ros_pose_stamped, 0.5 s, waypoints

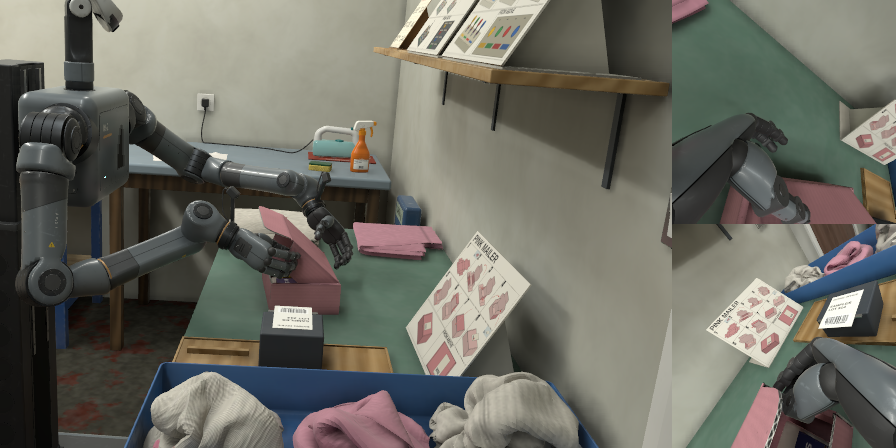R 565 -116 139, 79 52 -31, 47 -85 -24, 2, tips 17 36 124, 24 53 124, 6 55 125, -13 56 121. L 657 107 100, -1 -95 -32, -76 -20 62, 82, tips 17 3 124, 28 -95 125, 6 -96 124, -17 -96 121. Base. Camera 636 -1641 626, 1 97 -26, 100 1 8
right_pose: {position: {x: 0.5654, y: -0.1161, z: 0.1388}, orientation: {x: -0.800, y: -0.132, z: -0.535, w: 0.239}}
right_gripper: {position: 0.0015}
right_thumb: {thumb_x: 0.0167, thumb_y: 0.0362, thumb_z: 0.1238}
right_index: {index_x: 0.0240, index_y: 0.0531, index_z: 0.1244}
right_middle: {middle_x: 0.0056, middle_y: 0.0553, middle_z: 0.1245}
right_ring: {ring_x: -0.0134, ring_y: 0.0557, ring_z: 0.1207}
left_pose: {position: {x: 0.6572, y: 0.1066, z: 0.1002}, orientation: {x: 0.735, y: -0.342, z: 0.242, w: 0.533}}
left_gripper: {position: 0.0816}
left_thumb: {thumb_x: 0.0166, thumb_y: 0.0025, thumb_z: 0.1238}
left_index: {index_x: 0.0280, index_y: -0.0952, index_z: 0.1247}
left_middle: {middle_x: 0.0056, middle_y: -0.0959, middle_z: 0.1242}
left_ring: {ring_x: -0.0170, ring_y: -0.0956, ring_z: 0.1212}
base: {forward: 0.0000, left: 0.0000, turn_left: 0.000}

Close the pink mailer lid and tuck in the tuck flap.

right_pose: {position: {x: 0.5655, y: -0.1160, z: 0.1387}, orientation: {x: -0.799, y: -0.132, z: -0.535, w: 0.240}}
right_gripper: {position: 0.0000}
right_thumb: {thumb_x: 0.0172, thumb_y: 0.0453, thumb_z: 0.1210}
right_index: {index_x: 0.0240, index_y: 0.0513, index_z: 0.1238}
right_middle: {middle_x: 0.0056, middle_y: 0.0505, middle_z: 0.1222}
right_ring: {ring_x: -0.0133, ring_y: 0.0542, ring_z: 0.1201}
left_pose: {position: {x: 0.6367, y: 0.1143, z: 0.1004}, orientation: {x: 0.745, y: -0.316, z: 0.270, w: 0.521}}
left_gripper: {position: 0.0815}
left_thumb: {thumb_x: 0.0170, thumb_y: 0.0020, thumb_z: 0.1240}
left_index: {index_x: 0.0283, index_y: -0.0949, index_z: 0.1252}
left_middle: {middle_x: 0.0056, middle_y: -0.0968, middle_z: 0.1248}
left_ring: {ring_x: -0.0169, ring_y: -0.0956, ring_z: 0.1212}
